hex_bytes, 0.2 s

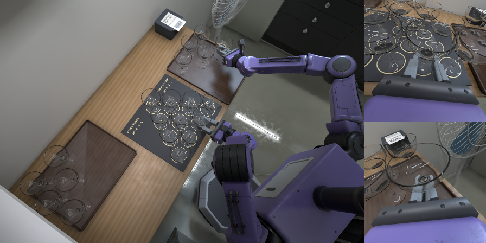R 253 859 690, -50 42 75, 83 1 55, 10. L 149 864 283, -73 42 54, 59 0 81, 36. Base. Camera 910, 6 95 32, 100 -6 0

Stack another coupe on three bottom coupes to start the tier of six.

8437616988457FE7C2FFF86F7EF6138AC7F97A69ED800800800
